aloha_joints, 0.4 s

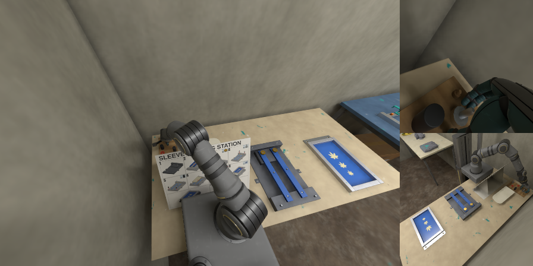R joints -29 54 -3 85 -57 12 75, 575 239 20, 0 0 -100, 99 13 0, 40, tips 13 13 104, 18 65 105, 3 66 105. Torso joints 590. Base. Camera 15 142 737, 62 -14 -77, -22 -98 0
[-0.514, 0.941, -0.053, 1.475, -0.995, 0.207, 1.301, 0.50, 0.013, 0.013, 0.104, 0.018, 0.065, 0.105, 0.003, 0.066, 0.105, 0.590, 0.000, 0.000, 0.000]

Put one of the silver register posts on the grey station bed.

[-0.514, 0.941, -0.052, 1.475, -0.995, 0.207, 1.301, 0.37, 0.013, 0.018, 0.104, 0.018, 0.060, 0.105, 0.003, 0.059, 0.105, 0.590, 0.000, 0.000, 0.000]
